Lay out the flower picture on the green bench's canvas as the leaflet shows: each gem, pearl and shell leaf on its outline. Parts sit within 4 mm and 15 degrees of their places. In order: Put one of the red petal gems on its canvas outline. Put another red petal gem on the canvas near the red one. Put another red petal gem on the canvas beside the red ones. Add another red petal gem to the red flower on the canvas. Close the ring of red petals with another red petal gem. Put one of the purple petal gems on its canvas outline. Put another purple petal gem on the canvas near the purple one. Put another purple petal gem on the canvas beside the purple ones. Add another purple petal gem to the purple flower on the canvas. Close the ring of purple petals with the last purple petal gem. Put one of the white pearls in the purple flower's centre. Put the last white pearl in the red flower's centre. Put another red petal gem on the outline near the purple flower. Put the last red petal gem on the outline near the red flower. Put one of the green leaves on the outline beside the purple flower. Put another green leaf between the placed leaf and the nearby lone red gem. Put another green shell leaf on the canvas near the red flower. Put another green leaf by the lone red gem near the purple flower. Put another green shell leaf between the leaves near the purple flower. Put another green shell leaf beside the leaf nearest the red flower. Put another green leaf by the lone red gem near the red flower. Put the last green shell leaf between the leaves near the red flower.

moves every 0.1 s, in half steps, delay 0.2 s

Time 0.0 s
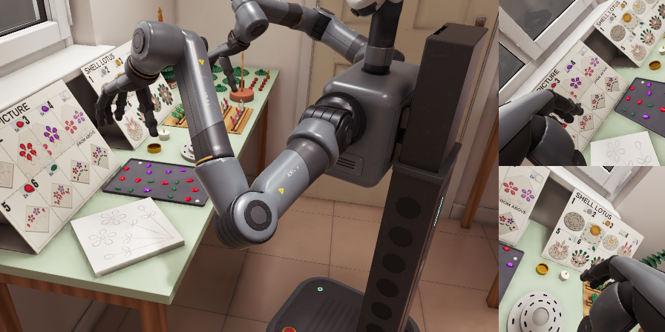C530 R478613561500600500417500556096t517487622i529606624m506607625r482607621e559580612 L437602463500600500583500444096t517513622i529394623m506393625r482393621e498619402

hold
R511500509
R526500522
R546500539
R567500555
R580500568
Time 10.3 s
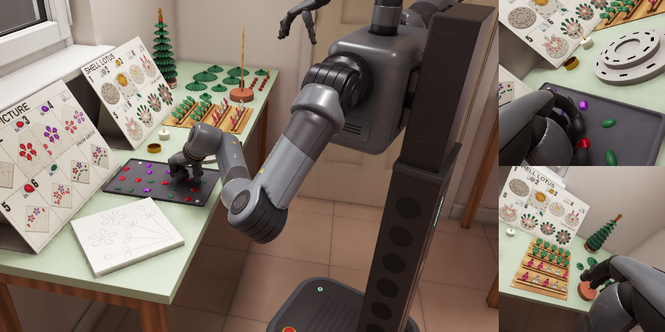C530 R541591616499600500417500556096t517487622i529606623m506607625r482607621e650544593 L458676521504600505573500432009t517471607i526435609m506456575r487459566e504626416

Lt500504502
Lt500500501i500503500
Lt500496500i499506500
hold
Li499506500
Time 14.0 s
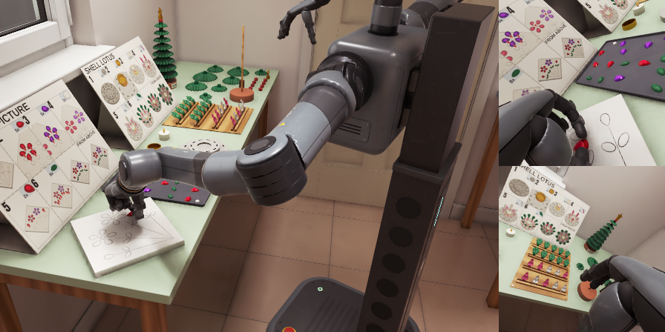C530 R541591616499600500417500556096t517487622i529606623m506607625r482607621e650544593 L427667466504600505573501432004t517470608i525443609m506456565r487458558e507588395

L477500459
L485500476
L495500490
L499500497
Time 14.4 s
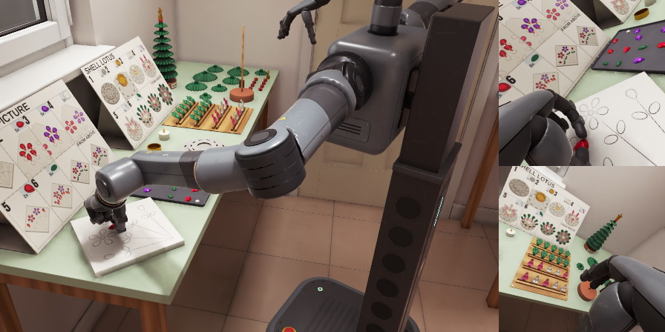C530 R541591616499600500417500556096t517487622i529606623m506607625r482607621e650544593 L420667455504600505574500432004t517470608i525443609m506456565r487458558e507585395

hold
hold
L498510499
L497518498
L497518498500502500500
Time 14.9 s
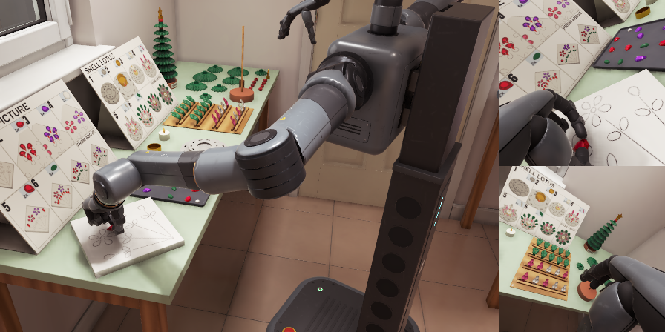C530 R541591616499600500417500556096t517487622i529606623m506607625r482607621e650544593 L420667454504600505574500432004t517470608i525443609m506456565r487458558e507586395

L498514499
L498510499
hold
L500502500
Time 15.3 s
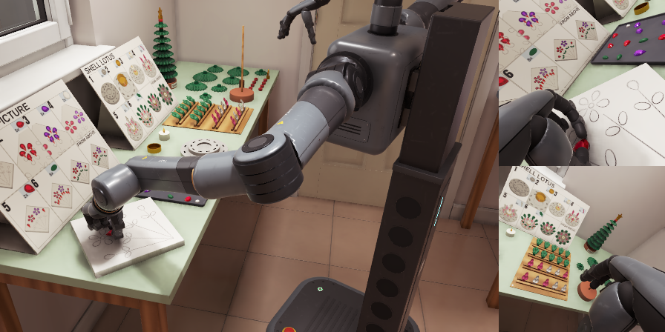C530 R541591616499600500417500556096t517487622i529606623m506607625r482607621e650544593 L419671454505600505573500432004t517470608i525443609m506456565r487458558e506588395

hold
hold
Lt501496499i500503499
Lt500499500i500501500
Lt500501500i500499500
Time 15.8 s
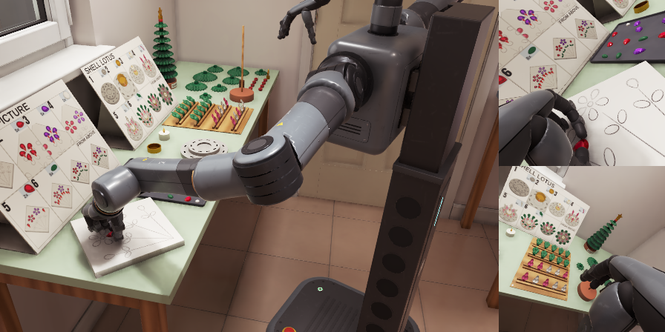C530 R541591616499600500417500556096t517487622i529606623m506607625r482607621e650544593 L419672454505600505573500432004t517470608i525443609m506456565r487458558e506589395

Lt500502500i500499500
Lt500503500i500497500
Lt500504500i500493500m500500503r500501502
hold
